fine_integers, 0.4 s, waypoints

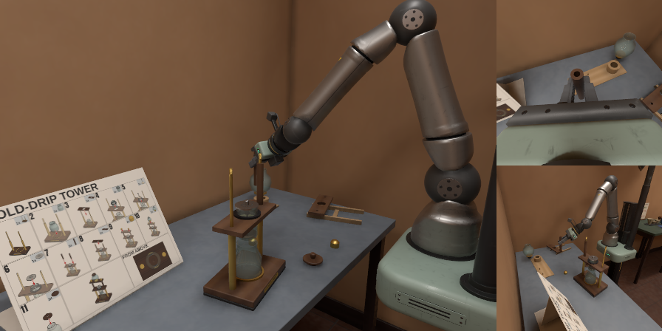R 578 61 256, 78 -20 -59, -26 -97 -1, 17. Base. Camera -89 929 550, 60 -75 -27, -78 -63 0
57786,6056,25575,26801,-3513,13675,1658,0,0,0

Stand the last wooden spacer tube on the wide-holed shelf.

47147,12969,33516,27801,-567,14155,703,0,17,0
